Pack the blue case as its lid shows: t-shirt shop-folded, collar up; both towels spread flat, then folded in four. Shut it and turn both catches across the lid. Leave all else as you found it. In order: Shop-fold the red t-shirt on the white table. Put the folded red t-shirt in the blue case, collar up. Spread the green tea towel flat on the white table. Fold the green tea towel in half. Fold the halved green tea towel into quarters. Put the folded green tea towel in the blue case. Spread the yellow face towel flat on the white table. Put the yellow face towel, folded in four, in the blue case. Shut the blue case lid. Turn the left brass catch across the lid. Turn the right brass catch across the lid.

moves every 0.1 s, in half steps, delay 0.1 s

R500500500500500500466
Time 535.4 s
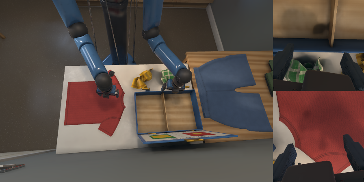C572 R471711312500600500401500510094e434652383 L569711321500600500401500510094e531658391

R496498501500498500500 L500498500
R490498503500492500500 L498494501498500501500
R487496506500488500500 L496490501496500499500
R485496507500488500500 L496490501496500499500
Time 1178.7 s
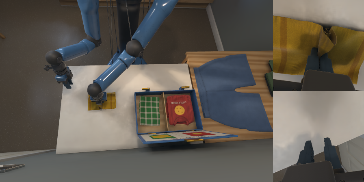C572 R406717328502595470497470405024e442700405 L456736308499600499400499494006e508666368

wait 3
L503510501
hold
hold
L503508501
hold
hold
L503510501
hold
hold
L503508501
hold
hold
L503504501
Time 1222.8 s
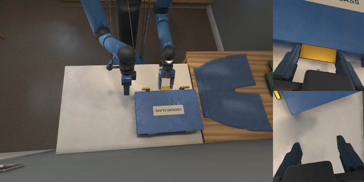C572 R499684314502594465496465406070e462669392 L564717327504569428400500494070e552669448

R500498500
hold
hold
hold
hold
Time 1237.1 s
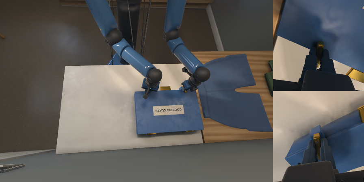C572 R533714321500600500598500479012e479660381 L595714325500600500405500468012e565670398

R499500503501480502500 L501500504502520499500
R499500503501482502500 L501500504500518500500
R499500503501482502500 L501500504500518500500
R499500503501482502500 L503500503500516500500
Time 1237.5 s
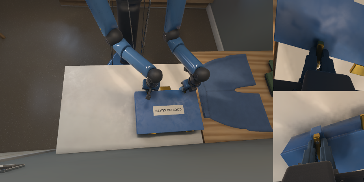C572 R534714321500600500600500493012e479660380 L594714325500600500402500482012e565670398

R499500503500484500500 L503500503502514499500
R497500503500488500500 L503500503502512499500
R497500503501492502500
L503500503500504500500
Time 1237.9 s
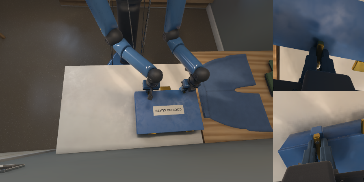C572 R534714321500600500600500503012e480660380 L594714325500600500400500492012e565670398

hold
hold
R501498502500500500500 L501498502500500500500
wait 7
R501498502500500500540 L501498502500500500540
R501498502500500500540 L501498502500500500540
R501498502500500500540 L501498502500500500540
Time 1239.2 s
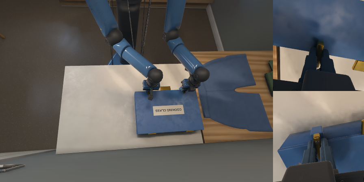C572 R534714321500600500600500504012e480660380 L594714325500600500400500493012e565670398

R501498502500500500540 L500498500500500500540
R500500500500500500540 L500500500500500500540
R500500500500500500537
hold
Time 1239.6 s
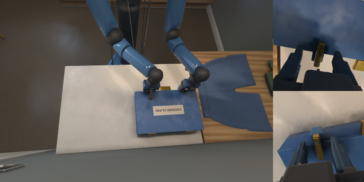C572 R534714322500600500600500504052e480660380 L594714325500600500400500492066e565670398

hold
R498500501
hold
hold
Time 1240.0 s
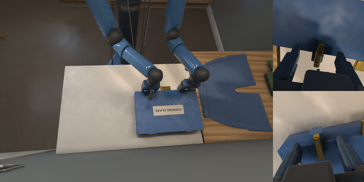C572 R534714322500600500600500504070e480660380 L594714325500600500400500492070e565670398

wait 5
R500498500 L500498500
R498490501 L501490502497502499500
R498482501498498501500 L503482501
R498476501496498501500 L503476501496500499500
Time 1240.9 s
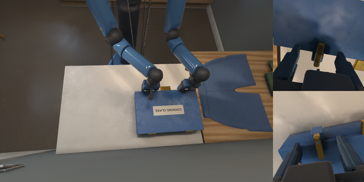C572 R534713321500600500600500504070e480660380 L594713325500600499400500493070e564670398

R498472501496502499500 L500470500492500500500
R497468499494504500500 L498466501489500499500
R496464499489506499500 L499462503487498500500
R489458505485508498500 L498460507483498499500
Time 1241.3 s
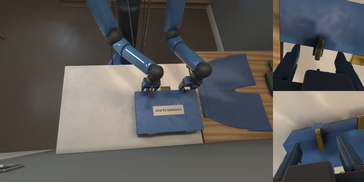C572 R533707321500600496600500503070e479660381 L594707325501600494400500493070e564670400

R482456510483510499500 L495458512481500500500
R476456516482512497500 L495456516481502500500
R472458517482512497500 L495456518480500498500
R469460516484512497500 L495460518479500498500
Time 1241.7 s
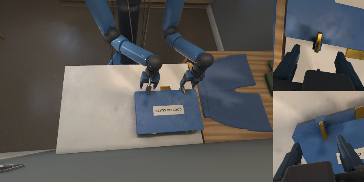C572 R530698323501599484600498496070e475664387 L593698327501598480400500493070e562672406

R469462516484514497500 L495462518481500500500
R467464516484514495500 L495464518481500500500
R466468519484514495500 L495468518483500499500
R466472519486512496500 L496472520485500498500
